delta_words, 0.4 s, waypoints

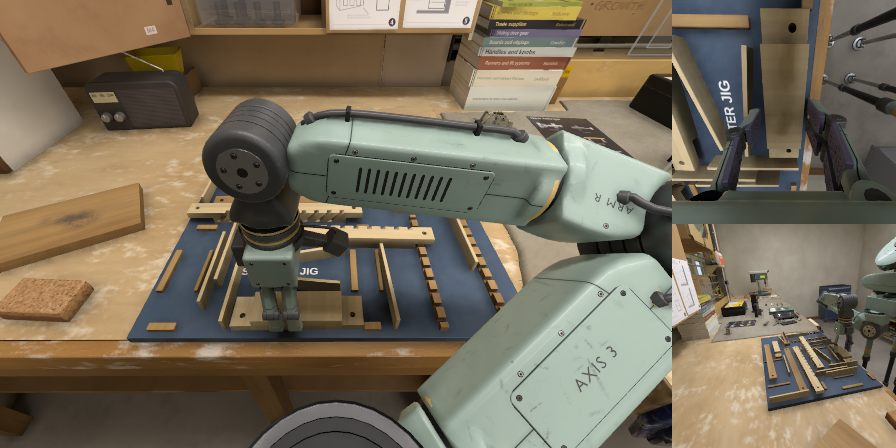R -71 373 225, 0 100 0, 1 0 -100, 58. Base. Head 0 44. Camera 432, 0 69 72, 100 0 0

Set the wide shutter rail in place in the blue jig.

R down 13 tipaway 0 B500500500 E500500
